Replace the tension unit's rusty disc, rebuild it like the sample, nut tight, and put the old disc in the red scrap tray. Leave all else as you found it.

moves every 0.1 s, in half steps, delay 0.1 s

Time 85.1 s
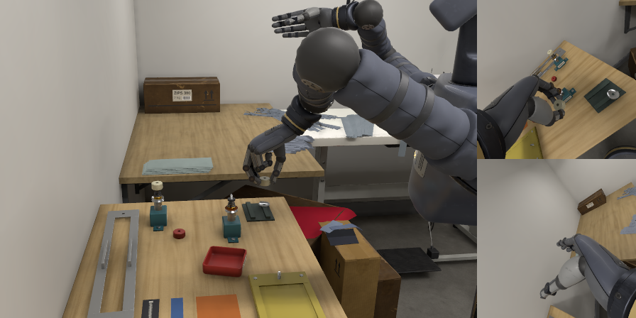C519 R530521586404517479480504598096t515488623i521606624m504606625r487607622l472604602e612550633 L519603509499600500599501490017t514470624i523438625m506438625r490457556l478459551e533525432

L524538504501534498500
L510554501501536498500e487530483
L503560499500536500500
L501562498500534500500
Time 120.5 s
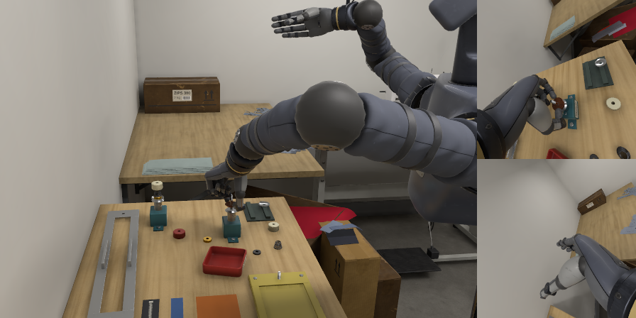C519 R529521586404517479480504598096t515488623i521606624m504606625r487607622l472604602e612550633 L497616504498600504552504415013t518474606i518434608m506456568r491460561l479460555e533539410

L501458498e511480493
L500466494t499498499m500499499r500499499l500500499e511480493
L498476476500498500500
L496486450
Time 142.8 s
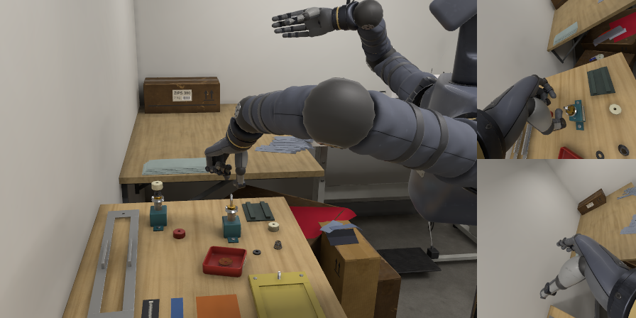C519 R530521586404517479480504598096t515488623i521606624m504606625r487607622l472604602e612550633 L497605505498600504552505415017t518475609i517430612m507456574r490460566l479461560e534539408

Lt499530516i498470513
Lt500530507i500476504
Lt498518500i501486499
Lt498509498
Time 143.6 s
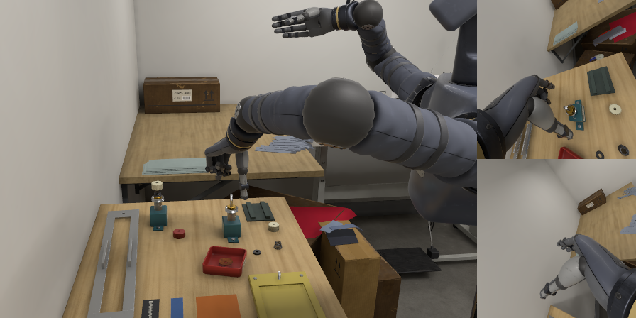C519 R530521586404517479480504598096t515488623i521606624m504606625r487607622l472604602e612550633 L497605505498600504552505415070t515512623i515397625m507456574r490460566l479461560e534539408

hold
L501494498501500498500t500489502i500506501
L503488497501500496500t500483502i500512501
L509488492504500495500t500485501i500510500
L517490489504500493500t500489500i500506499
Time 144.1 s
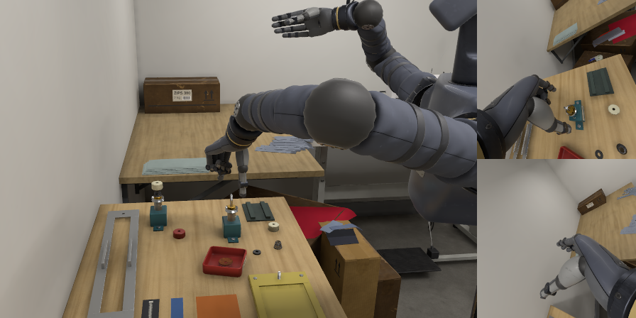C519 R530521586404517479480504598096t515488623i521606624m504606625r487607622l472604602e612550633 L498603504500600505552505415049t515497625i515409626m507456574r490460566l479461560e534539406

L525494483505500491500t500490499i500507499
L531498479506500489500t500487500i500510500
L538500475505500487500t500488500i500511500
L544502471505500485500t500490500i500511500e522508461
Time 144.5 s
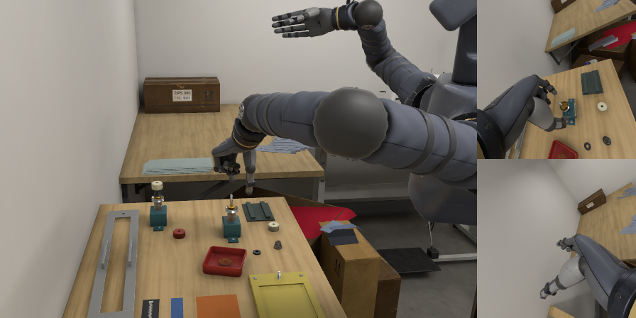C519 R530521586404517479480504598096t515488623i521606624m504606625r487607622l472604602e612550633 L505602500508599509552504415030t515483625i515420626m507456574r490460566l479461560e537542399

L546500469508500484500t500492500i500512500
L547500468510502484500t500501500i500503500
L547504468508502484500t500496499i501507499m500500498r500500498l500500498
L544508471508500484500t500496500i500504500m499500500r500501500l501500500
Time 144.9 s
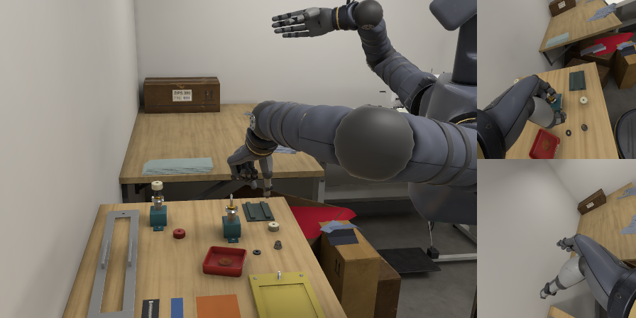C519 R530521586404517479480504598096t515488623i521606624m504606625r487607622l472604602e612550633 L515603493520597515552503415021t515478624i515429626m507456574r490460566l479461559e543546389

L536518474508500482500t500496500m500500501
L528532480508500482500t500499500i500501500m500500501r500500501l500500501
L517546487508500482500t500495499i500507499m500500498r500499498l500500499e505532487
L506554494508502484500t500499500i500501500m500500501r500499500l499500500e498530493
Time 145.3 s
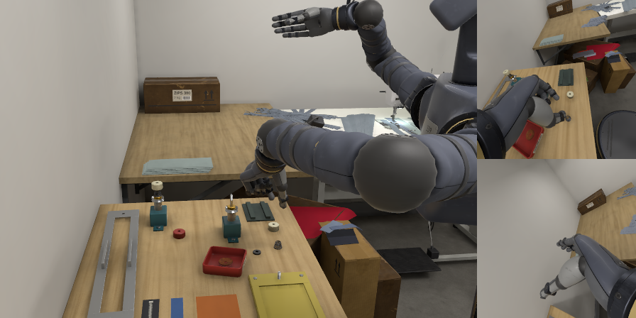C519 R530520586404517479480504598096t515488623i521606624m504606625r487607622l472604602e612550633 L522609489533592521552501415013t515474624i515434625m506457573r490460566l479461559e547553384

L501558496507502486500m500500501l500500501e494534498
L498556499507500486500r500500501l500500501
L498550499506500489500
L498544499504500495500
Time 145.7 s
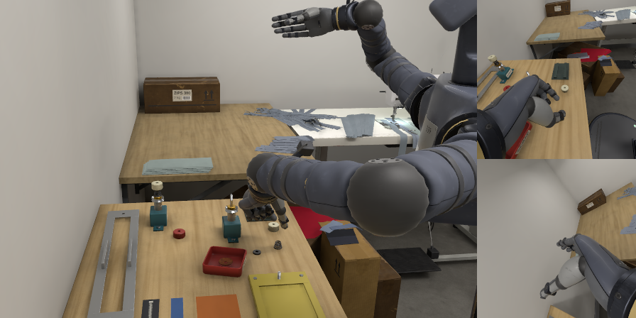C519 R529521586404517479480504598096t515488623i521606624m504606625r487607622l472604602e612550633 L523621488542587526552500414013t515473624i515433626m506457574r490459566l478461560e545561384

L500536500
L500528500
L500520500
L500514500
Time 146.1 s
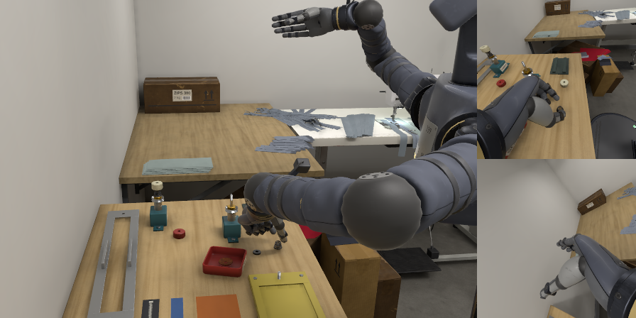C519 R530521586404517479480504598096t515488623i521606624m504606625r487607622l472604602e612550633 L522628488543587526552500414013t515473624i515433626m506457574r490460566l478461560e544564385

hold
hold
hold
L500508500t500495500i500506500
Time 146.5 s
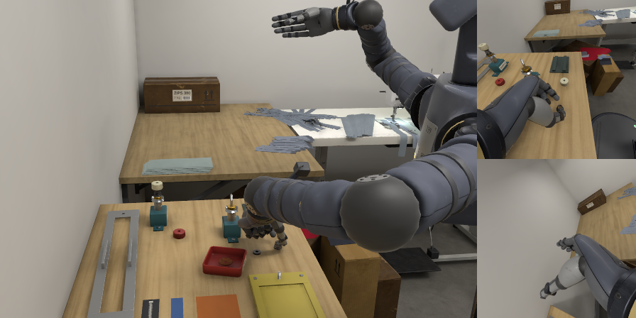C519 R530521586404517479480504598096t515488623i521606624m504606625r487607622l472604602e612550633 L523629488543587526552500414013t515473624i515433626m506457574r490460566l478461560e544564385

L500518500
L500518500t499495500i500506500
L500512500t500496500i501506500
Lt500496500i501506500
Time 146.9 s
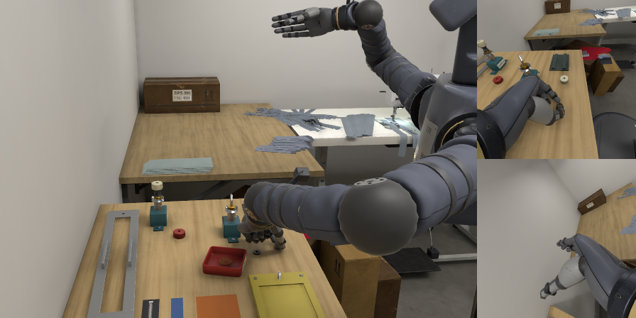C519 R529521586404517479480504598096t515488623i521606624m504606625r487607622l472604602e612550633 L522632488543587526552500414004t515468624i516440626m506457574r490460566l478461560e544566385

Lt500498500
Lt500496499i500505498m500500499r500500499l501500499
L501502498t501494498i501506497m500500497r500500497l501500497
Lt501491498i501507498
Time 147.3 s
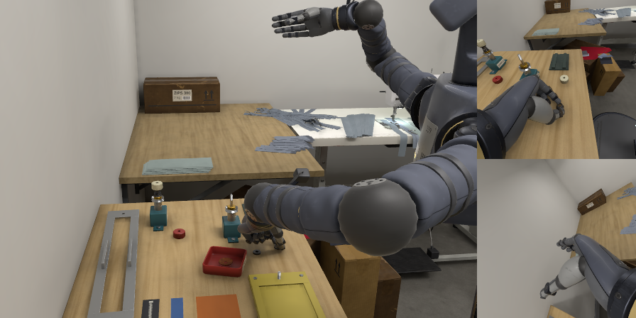C519 R530521586404517479480504598096t515488623i521606624m504606625r487607622l472604602e612550633 L523632488543587526552500414003t515467625i516442626m506457573r490460565l479461559e544566385

Lt500492498m500500497r500500497l500500497
Li501508498m500500497r500500497l500500498
hold
Lm500500497r500499498l500499498
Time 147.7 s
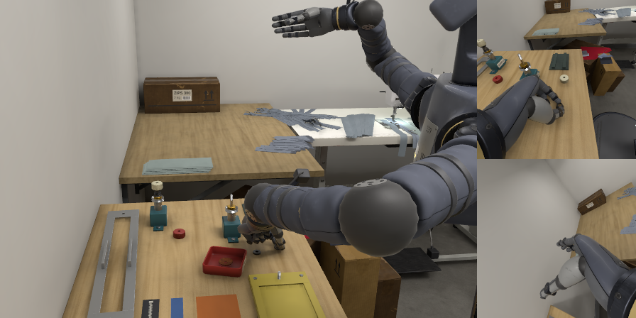C519 R530521586404517479480504598096t515488623i521606624m504606625r487607622l472604602e612550633 L523632488543587526552500415002t515467625i516442626m506456568r490459560l479460555e544566385

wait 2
L500500500
L500490500e499490502
L500478500e499480502
L502464501e506480496
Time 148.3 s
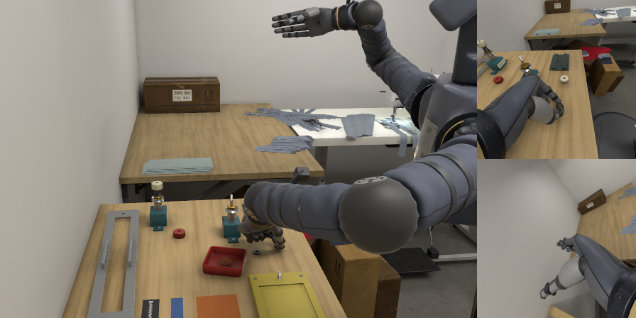C519 R529520586404517479480504598096t515488623i521606624m504606625r487607622l472604602e612550633 L522630488543587526552500414002t515467625i516442626m506456567r490459560l479460554e544564385

L502450501
L500432500
L497416501
L494412504
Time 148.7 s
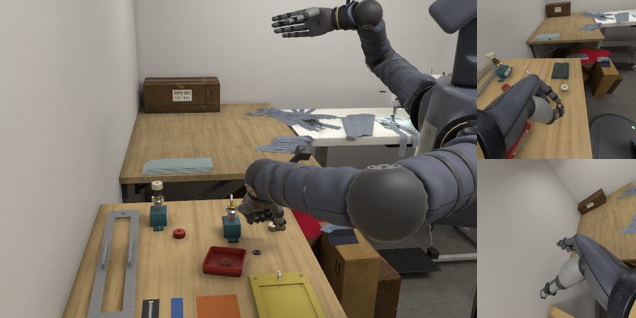C519 R529520586404517479480504598096t515488623i521606624m504606625r487607622l472604602e612551632 L522616488542587526552500415002t515467625i516442626m506456567r490459560l479460554e546559383

L483414511e494466511
L457440527e475468529
L433468540
L422490547
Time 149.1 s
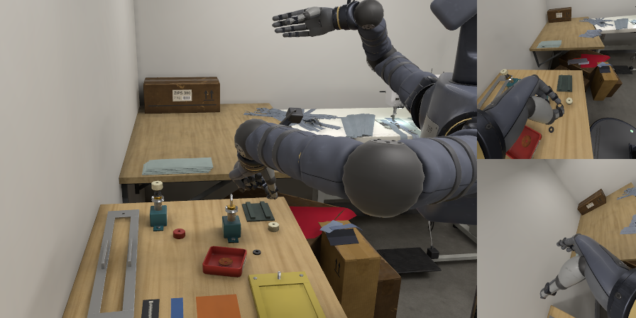C519 R530521586404517480480504598096t515488623i521606624m504606625r487607622l472604602e612550633 L514602494543587526552500414002t515467625i516442626m506456567r490459560l479460554e541553389

L420498549
L430506544
L444510534e468508550
L466518520e480504533
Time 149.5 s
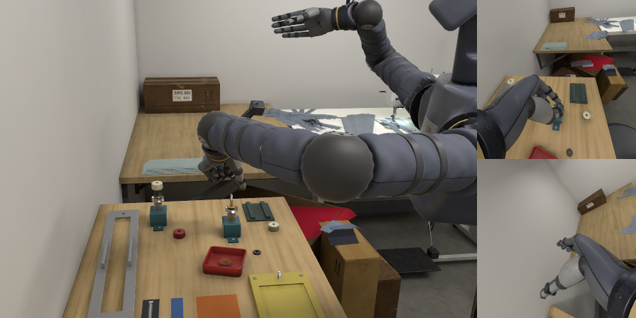C519 R529521586404517479480504598096t515488623i521606624m504606625r487607622l472604602e612550633 L498603503543586526552500414002t515467625i516442626m506456567r490459560l479460554e532555403

L487524508e491508514
L497516501
hold
hold
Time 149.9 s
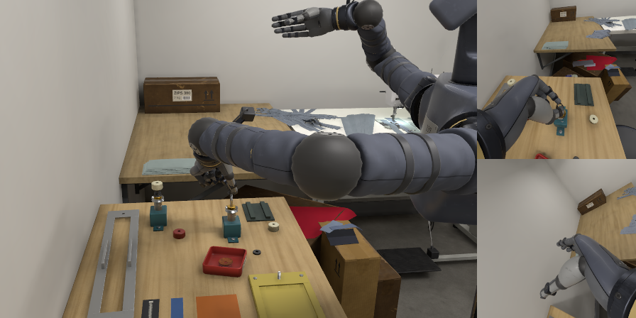C519 R529521586404517479480504598096t515488623i521606624m504606625r487607622l472604602e612550633 L496606504543587526552500414002t515467625i516442626m506456567r490459560l479460554e531557405

hold
L500502500
L498504499t502493498m500499499r499499499
L501512498
L500518500
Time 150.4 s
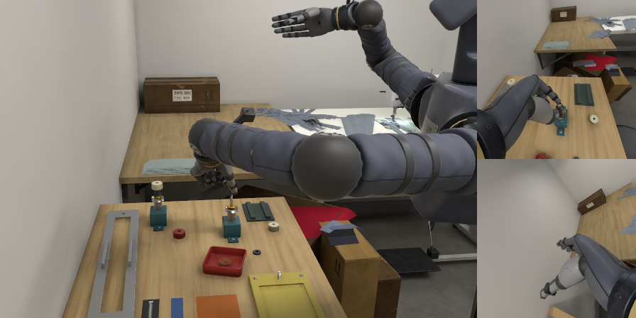C519 R530521586404517479480504598096t515488623i521606624m504606625r487607622l472604602e612550633 L496607504543587526552500415003t515467625i516442626m506456567r490458559l479460554e531557404

L500524500
L500524500
L500524500
L500524500
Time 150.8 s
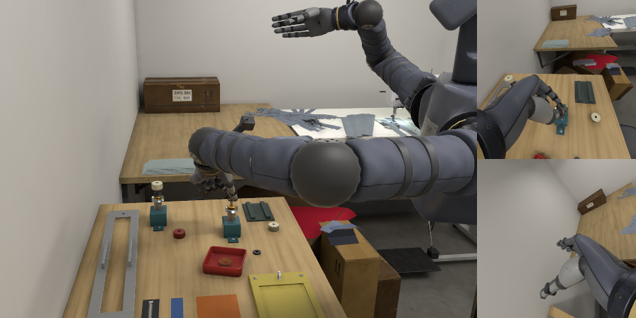C519 R530521586404517479480504598096t515488623i521606624m504606625r487607622l472604602e612550633 L496612504543587526552500414003t516467625i516442626m507455566r490458559l478460554e530560405

L500514500
hold
hold
hold
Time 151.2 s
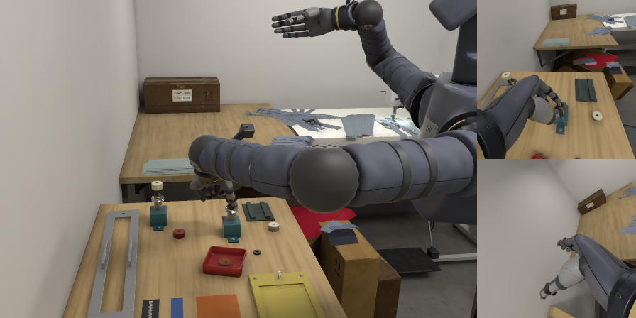C519 R530521586404517479480504598096t515488623i521606624m504606625r487607622l472604602e612550633 L496614504543587526552500415003t516467625i516443626m507455566r490458559l478460554e530561405

Lt500495499i501506499
Lt500498500i500502500
Lt500501500i500499500
Lt500502500i500498500
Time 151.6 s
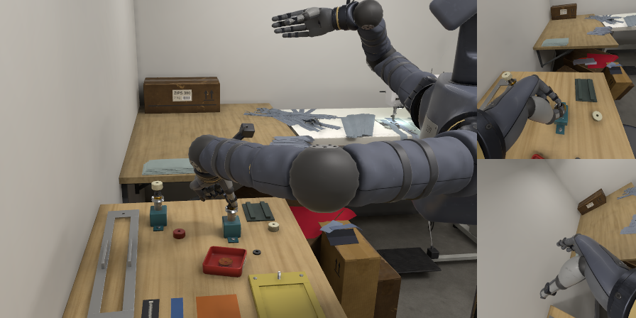C519 R530521586404517479480504598096t515488623i521606624m504606625r487607622l472604602e612550633 L496614504543587526552500415004t515468625i516442627m507455566r490458559l478460554e530561405

Lt500503499i499497499
Lt500504499i499496499
Lt500505500i499492500m500500502r500501503l500500502
Lt500502500i500494500r500502503l500501504
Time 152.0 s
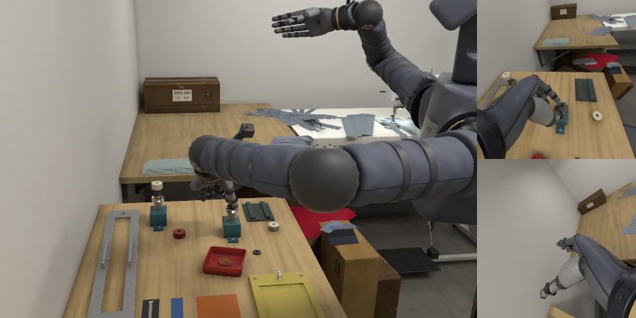C519 R530521586404517479480504598096t515488623i521606624m504606625r487607622l472604602e612550633 L496614504543587526552500414011t515472624i515437626m507455567r490458560l478460554e530561405

Li500496500m500500502r500502504
Lm500500502r500501503l501501503
Lm500500502l501500502
L500492500m500500502r500500502
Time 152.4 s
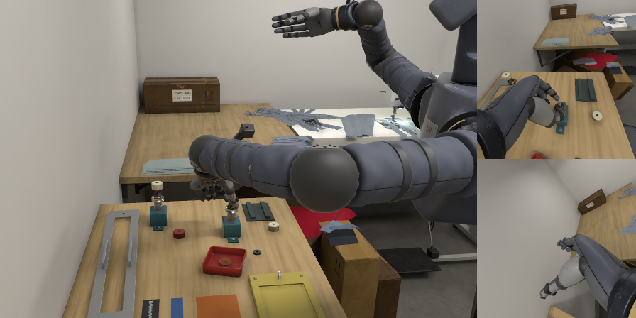C519 R530521586404517479480504598096t515488623i521606624m504606625r487607622l472604602e612550633 L496614504543587526552500415013t515473624i515433626m507455570r490460564l479461559e530561405

L500480500m500500502
L500468500m500500502
L502462501m500500502e502478501
L503466499e502478501
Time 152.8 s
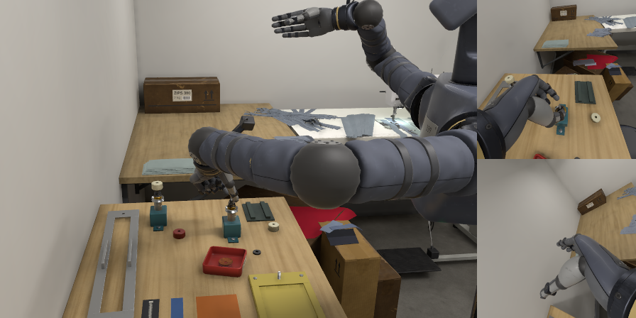C519 R530521586404517479480504598096t515488623i521606624m504606625r487607622l472604602e612550633 L496608504542587526552500415013t515473624i515433626m507456572r490460565l479461559e530558404

L501476498m499500502
L500488500
Lm500501501
hold
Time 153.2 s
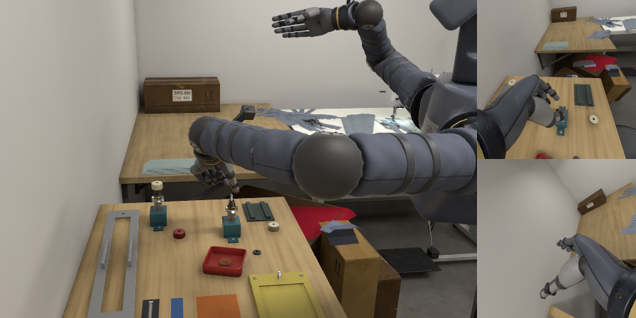C519 R530521586404517479480504598096t515488623i521606624m504606625r487607622l472604602e612550633 L496605504543587526552500415013t515473624i515433626m506457574r490460565l479461559e531556404

hold
Lt500501500i500499500
Lt499509502i499489502
Lt499523502i499475501
Lt500533499i500468498
Lt501530497i501474496
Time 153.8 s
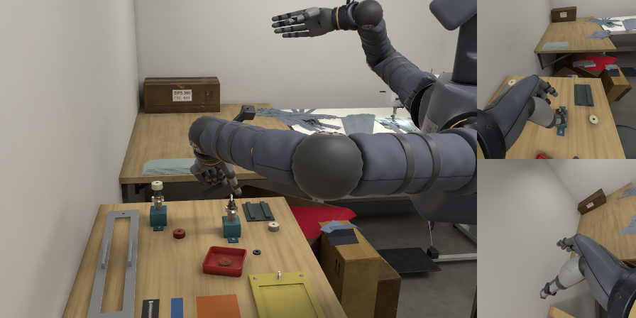C519 R530521586404517479480504598096t515488623i521606624m504606625r487607622l472604602e612550633 L496605504543587526552500415046t514494626i514409627m506457574r490460565l479461559e531556404

hold
hold
hold
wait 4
L501494498499500502500t500493502i500513502
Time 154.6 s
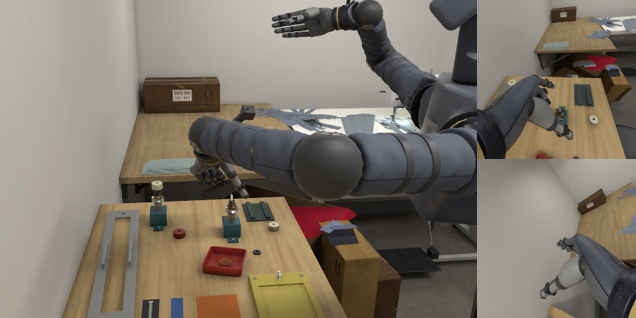C519 R530521586404517479480504598096t515488623i521606624m504606625r487607622l472604602e612550633 L496605504543587526552500414071t515512623i515395624m506457574r490460565l479461559e531556404

L504492495499502504500t500489501i500518498
L508494488498502506500t500487501i500515496
L515496480497502508500t500490498i500512485
L521498471497504509500t499491493i500511485
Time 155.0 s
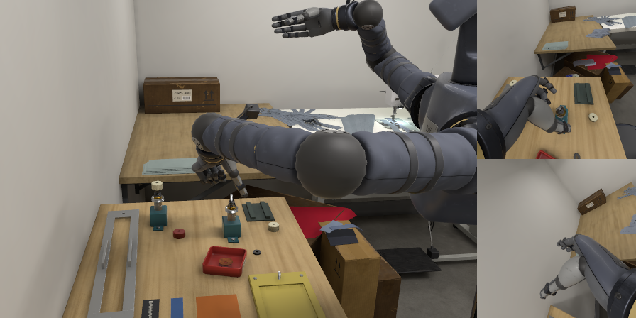C519 R529521586404517479480504598096t515488623i521606624m504606625r487607622l472604602e612550633 L498604502539589524551501414047t516498624i515416619m506457574r490460565l479461559e533555401

L524500466494504511500t500489486i501510489
L530500462494506513500t500489484i501510496
L533498459495506513500t501488488i501506499
L535500455495506515500t501489495i501505500e536486457
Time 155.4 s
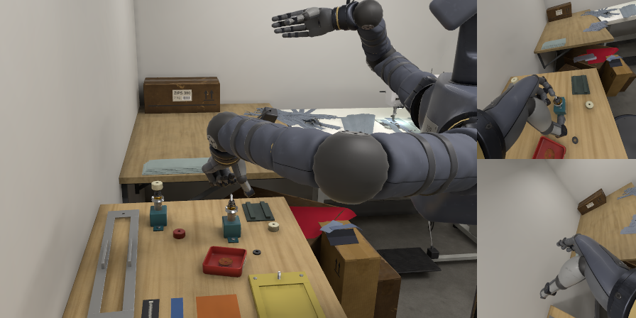C519 R529521586404517479480504598096t515488623i521606624m504606625r487607622l472604602e612550633 L504604493531593520547503412026t516484608i517429608m506457574r490460565l479461559e538553393

L535504455492508516500t500496500i500501500
L530512462492508516500t499500500i501504499m500500498r500499499l500500499
L523522470492506516500t500499499i500501500m500500501r500500501l500500501
L517536481492506516500t501498499m500500501r500500501
